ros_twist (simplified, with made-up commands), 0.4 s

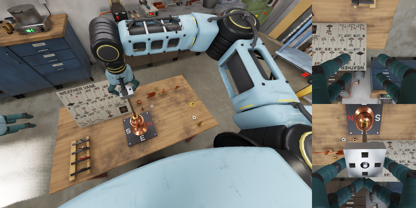R 445 2 449, 27 0 -96, -2 100 0, 50, tips 19 -31 131, 19 35 131, -19 6 125, -19 -7 126. L 440 421 399, 50 0 -87, 0 100 0, 43, tips 18 29 131, 19 -30 131, -19 -29 131, -19 29 131. Base. Camera 119 -21 783, 51 -18 -84, -34 -94 0

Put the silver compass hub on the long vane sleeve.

right_twist: {linear: {x: -0.011, y: -0.002, z: -0.089}, angular: {x: 0.00, y: -0.90, z: 0.00}}
right_gripper: {position: 0.035}
right_thumb: {thumb_x: 0.000, thumb_y: 0.000, thumb_z: 0.000}
right_index: {index_x: 0.000, index_y: 0.000, index_z: 0.000}
right_middle: {middle_x: 0.000, middle_y: 0.000, middle_z: 0.000}
right_ring: {ring_x: 0.000, ring_y: 0.000, ring_z: 0.000}
left_twist: {linear: {x: -0.001, y: 0.000, z: 0.000}, angular: {x: 0.00, y: 0.00, z: 0.00}}
left_gripper: {position: 0.043}
left_thumb: {thumb_x: 0.000, thumb_y: 0.000, thumb_z: 0.000}
left_index: {index_x: 0.000, index_y: 0.000, index_z: 0.000}
left_middle: {middle_x: 0.000, middle_y: 0.000, middle_z: 0.000}
left_ring: {ring_x: 0.000, ring_y: 0.000, ring_z: 0.000}
cmd_vel: {linear: {x: 0.000, y: 0.000}, angular: {z: 0.000}}
